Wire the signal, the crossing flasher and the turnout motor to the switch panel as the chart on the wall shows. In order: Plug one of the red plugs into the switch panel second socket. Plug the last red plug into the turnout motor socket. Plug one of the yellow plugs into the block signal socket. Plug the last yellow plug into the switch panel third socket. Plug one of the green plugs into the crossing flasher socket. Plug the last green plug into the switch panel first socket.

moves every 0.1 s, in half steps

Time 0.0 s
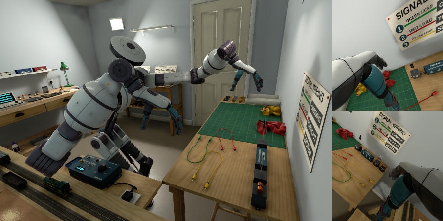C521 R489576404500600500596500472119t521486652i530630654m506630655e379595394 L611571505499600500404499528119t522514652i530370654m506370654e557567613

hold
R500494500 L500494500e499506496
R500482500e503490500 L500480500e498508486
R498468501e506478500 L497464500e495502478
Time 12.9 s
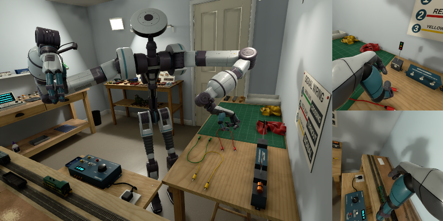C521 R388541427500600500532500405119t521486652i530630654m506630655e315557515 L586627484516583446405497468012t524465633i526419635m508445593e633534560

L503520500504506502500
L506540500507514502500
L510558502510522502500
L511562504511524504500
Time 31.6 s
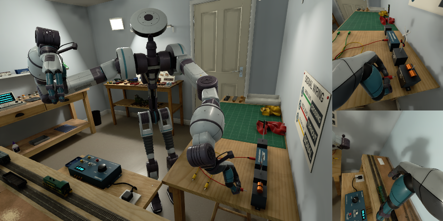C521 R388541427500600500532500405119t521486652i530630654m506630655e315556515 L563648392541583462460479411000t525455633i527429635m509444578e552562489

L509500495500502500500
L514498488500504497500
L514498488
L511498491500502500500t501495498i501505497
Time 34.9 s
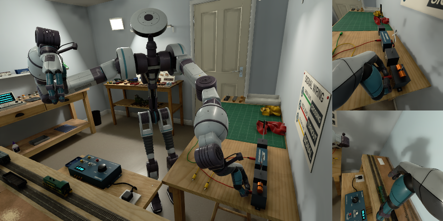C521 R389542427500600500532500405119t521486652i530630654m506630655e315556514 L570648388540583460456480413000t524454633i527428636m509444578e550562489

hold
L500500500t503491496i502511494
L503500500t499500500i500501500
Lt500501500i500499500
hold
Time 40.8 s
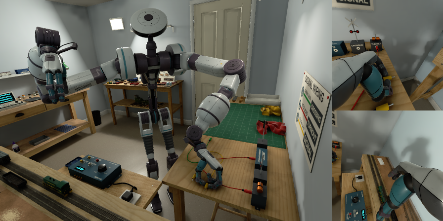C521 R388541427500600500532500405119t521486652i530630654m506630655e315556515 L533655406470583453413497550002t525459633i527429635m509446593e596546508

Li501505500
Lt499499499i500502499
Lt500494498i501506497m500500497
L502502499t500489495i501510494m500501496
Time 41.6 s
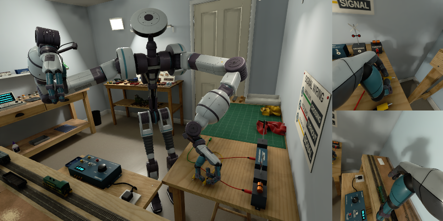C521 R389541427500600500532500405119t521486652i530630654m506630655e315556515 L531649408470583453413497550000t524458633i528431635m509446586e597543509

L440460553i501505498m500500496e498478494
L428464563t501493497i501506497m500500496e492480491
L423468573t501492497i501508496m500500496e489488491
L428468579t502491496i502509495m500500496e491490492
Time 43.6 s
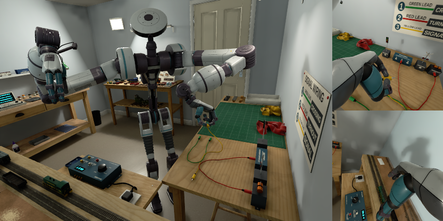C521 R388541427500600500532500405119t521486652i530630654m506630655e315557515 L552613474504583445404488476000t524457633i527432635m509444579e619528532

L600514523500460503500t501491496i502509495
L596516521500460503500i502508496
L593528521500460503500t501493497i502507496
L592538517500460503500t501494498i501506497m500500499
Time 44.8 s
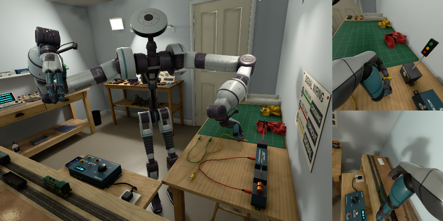C521 R389541427500600500532500405119t521486652i530630654m506630655e315556515 L603644480539583460454480414000t524457633i528431635m509444579e630544553

L546532483498480501500
L536514483500488500500
L521500488
L507500496t501492497i500508496m500500499
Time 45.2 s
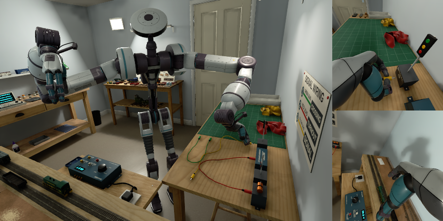C521 R389541427500600500532500405119t521486652i530630654m506630655e315556515 L610648477541583463461480410000t524458633i529431636m509444579e629547552

Lt501495498i500505498
hold
Li501505497
hold
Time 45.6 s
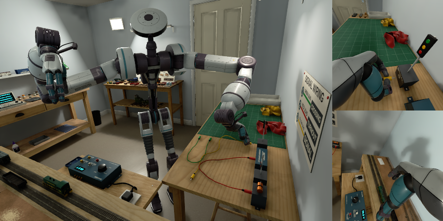C521 R388541427500600500532500405119t521486652i530630654m506630655e315556515 L610648477541583463461480410000t524458633i528431636m509444578e629547552

hold
hold
hold
L507500499500498500500
L515502496500494500500
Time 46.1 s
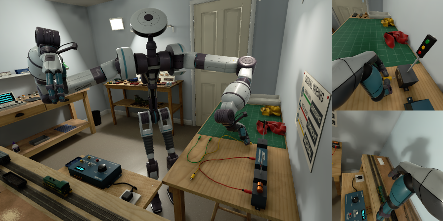C521 R388541427500600500532500405119t521486652i530630654m506630655e315556515 L611648477542583463461480410000t524458633i527431636m509444578e629547552

L516502494
L512502495
L510500497
L507498496
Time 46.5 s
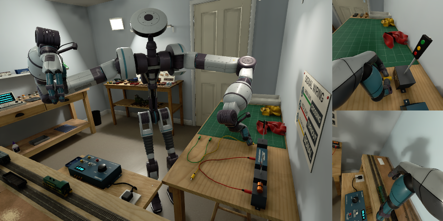C521 R389541427500600500532500405119t521486652i530630654m506630655e315556515 L613648476542583464463480409000t524458633i527431636m509444578e629547552

L507498496
L509500495
hold
Lm500500501
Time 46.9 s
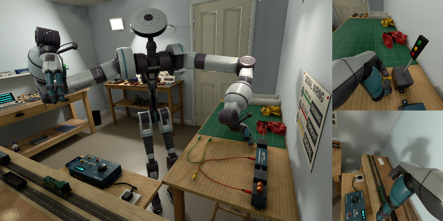C521 R388541427500600500532500405119t521486652i530630654m506630655e315556515 L614648475542583464463480409000t524458633i527431636m509444578e629546552

Lt501493497i501507496
Lt501492497i501508496
Lt502489495i502510494
L505500496t502484492i503515491
L510502494t503481490i504518489
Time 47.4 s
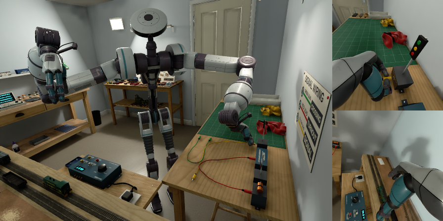C521 R388541427500600500532500405119t521486652i530630654m506630655e315556515 L615648475542583464463480409000t524457633i528431636m509444579e629546552

L514500491t503480490i504519488
L515500493
L515500493
L516502491i504520487
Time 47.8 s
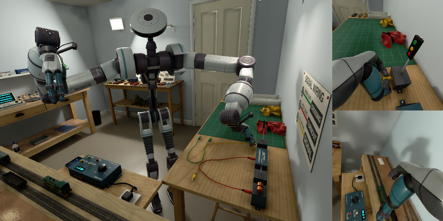C521 R388541427500600500532500405119t521486652i530630654m506630655e315556515 L616648474542583464463480409000t522456633i527431636m509444579e629546552

L516502491
L516502491
L515500493
L512500495
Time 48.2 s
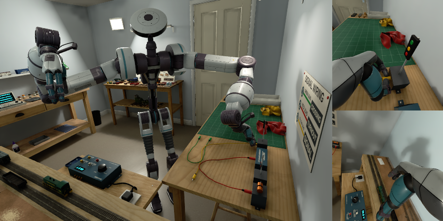C521 R388541427500600500532500405119t521486652i530630654m506630655e315556515 L617648473542583464463480409000t521456633i528431636m509444579e629546552

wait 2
L513502494
hold
L510502494
L506502498
L502502499
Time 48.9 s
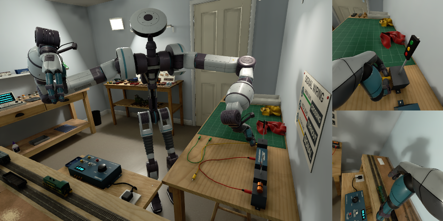C521 R388541427500600500532500405119t521486652i530630654m506630655e315556515 L617648473543583464463480409000t521456633i528431636m509444579e629546552

L498502501
L497502503
L497502503
L497500503t505482491i503518488
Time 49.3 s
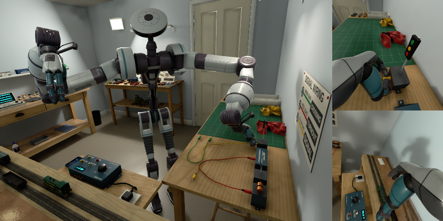C521 R389542427500600500532500405119t521486652i530630654m506630655e315556515 L617648474543583464463480409000t522456633i528431636m509444579e629546552

Lt504481490i503520487
hold
Lt503485493i502515491
L500500500t501495498i501505497
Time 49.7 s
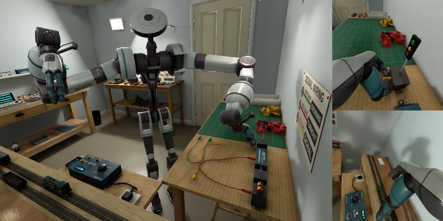C521 R389542427500600500532500405119t521486652i530630654m506630655e315556515 L617648474542583464463480409000t523456633i530431637m509444579e629547552

Lt499500500i498500500
L503500497t499501500i495499500
Lt500502500i498499500
Li499498500
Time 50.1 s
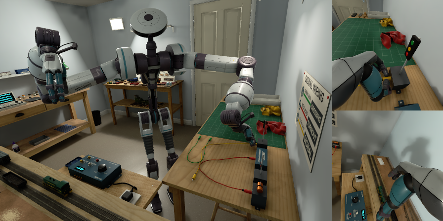C521 R388541427500600500532500405119t521486652i530630654m506630655e315556515 L617648474542583464463480409001t522458633i528430637m509444579e629546552

L500498500t500503500i499496500
L494482502t501507500i499490499m500501504
L485462504500502500500t502511501i498488498m500500507
L467452501500512500500t502507500i499492499m500500507e504472502
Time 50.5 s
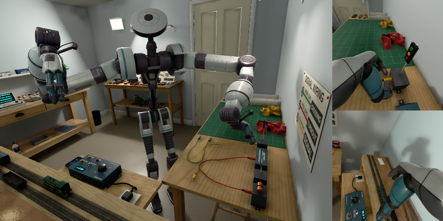C521 R389541427500600500532500405119t521486652i530630654m506630655e315556515 L615643474542583463462480410014t523466634i526419635m509445584e630545553

L449456498502522499500t501502500i499497500m500500508
L435466492503530497500t501497499m500501506
L430476485503536497500t500497500i500501500m500501506
L428486477503538497500
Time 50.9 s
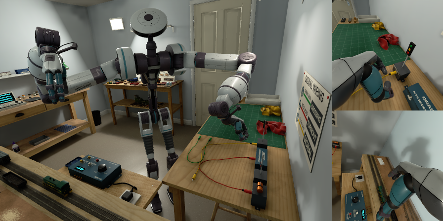C521 R388542427500600500532500405119t521486652i530630654m506630655e315556515 L601636472534583456442482421013t524465633i526418636m509446592e629541551

L428492474503538497500
L430500470502538496500e481494459
L432504466502538496500
L435506463502538496500
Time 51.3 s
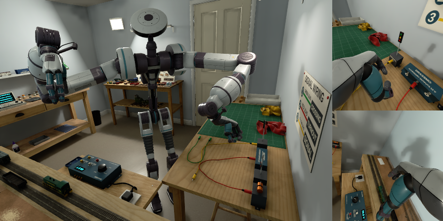C521 R388541427500600500532500405119t521486652i530630654m506630655e315556515 L586636465523583450422485439012t524465633i526419636m509446593e626540543

L435506460502538496500
L435510460502538496500
L435510460500538497500
L435508460500538497500e478494464
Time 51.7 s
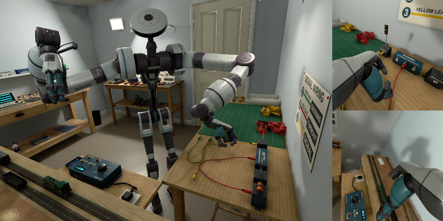C521 R389541427500600500532500405119t521486652i530630654m506630655e315556515 L572638457512583446408488462012t524464633i526419636m509446593e621540535

L435508460500540497500e476490462
L437510459499540496500
L437512462499538496500
L435508460499538498500
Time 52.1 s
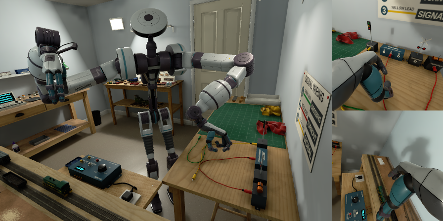C521 R388541427500600500532500405119t521486652i530630654m506630655e315556514 L558640449499583445401491489012t524464633i526419636m509446593e615539527

L437508459499538498500
L438510461499538496500
L438510461499538496500e474492469
L437508459497540497500e476490471
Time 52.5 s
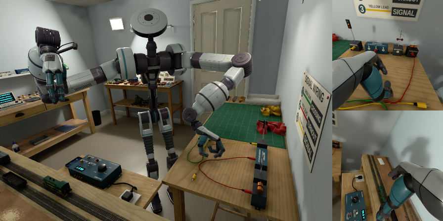C521 R389541427500600500532500405119t521486652i530630654m506630655e315556515 L545642441486583446401494516012t524464633i526419636m509446593e610539521

L436508458497540497500e475492474
L438510461497538497500e477496475
L440508459496536498500
L446510467499530498500
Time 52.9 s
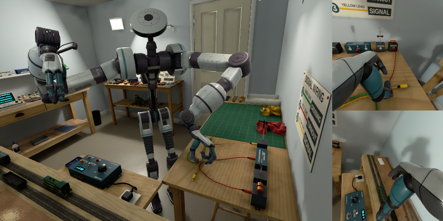C521 R388541427500600500532500405119t521486652i530630654m506630655e315556515 L531644433475583450409497542012t524464633i526419636m509446593e604537515

L457508474500522500500
L476502484498512501500
hold
L500500500
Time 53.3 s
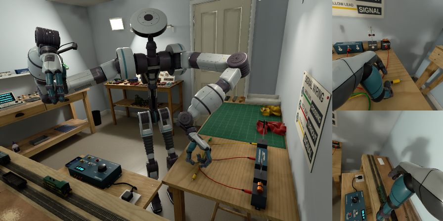C521 R388542427500600500532500405119t521486652i530630654m506630655e315556515 L526645430471583452412497548012t524464633i526419636m509446593e602538512

hold
L499500498
L493508485
L487516472500498500500
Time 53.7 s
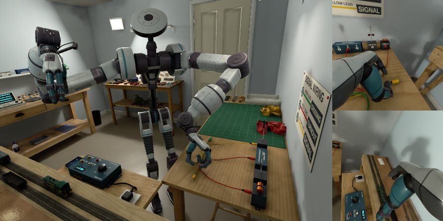C521 R389541427500600500532500405119t521486652i530630654m506630655e315556515 L525646428471583452412497548012t524464633i526419636m509446593e601538512

L485524463
L486526465
L489530475e472518479
L493534485
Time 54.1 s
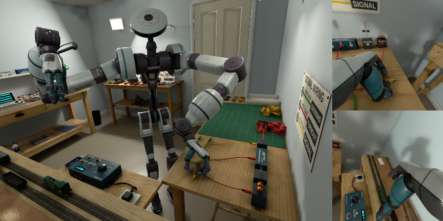C521 R388541427500600500532500405119t521486652i530630654m506630655e315556515 L523652422471583452412497547012t524464633i526419636m509446593e596542508

L495530491
L499524496
hold
hold
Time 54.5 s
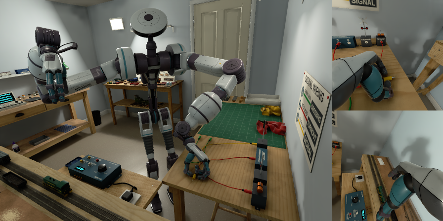C521 R388541427500600500532500405119t521486652i530630654m506630655e315556515 L522655421471582451412497547012t524464633i526419635m509446593e594545507

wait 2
Li500502500
L500502500t500497500i500505500
hold
Lt500496500i501505500
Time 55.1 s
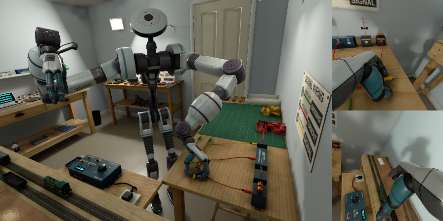C521 R388542427500600500532500405119t521486652i530630654m506630655e315557515 L522655421471583451412497547008t525463633i526423635m509446593e594545507

Li501505500
hold
Lt499497500i500505500
L501500502t499497500i500505500
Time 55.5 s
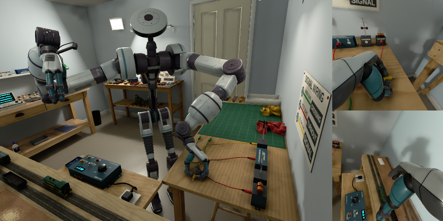C521 R388541427500600500532500405119t521486652i530630654m506630655e315556515 L522655421471583452412497547003t525460633i527428635m509446593e594545507

Lt499496500
Lt499499499i500502499
Lt500494497i501505497m500500497
Lt501490496i502510495m500501496
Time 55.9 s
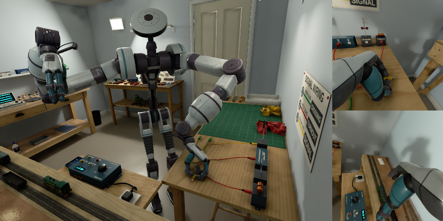C521 R388541427500600500532500405119t521486652i530630654m506630655e315556515 L522655421471583452412497547000t524458633i527430635m509446592e594545507

Lt501492497i502508496
L496494501t501496499i501505498m500500496
L490482503m500500496
L473470512m500500496
